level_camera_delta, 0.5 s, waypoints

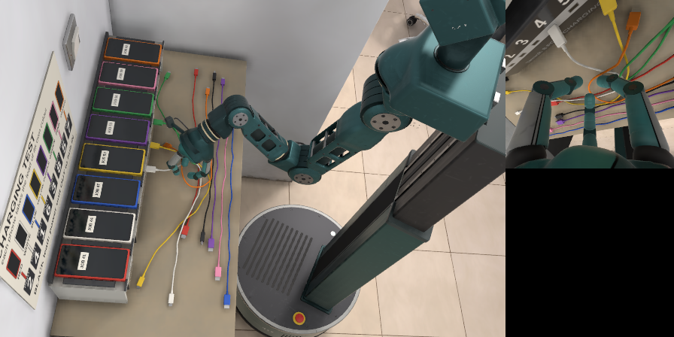R 10 1163 617, -23 97 -12, 85 26 45, 27, tips 0 -21 152, 19 11 153, -19 11 152. Base. Camera 1228, 15 87 47, 99 -17 0

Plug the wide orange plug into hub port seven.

R498510507500511500499t500500500i500500500m499501500 B500500500
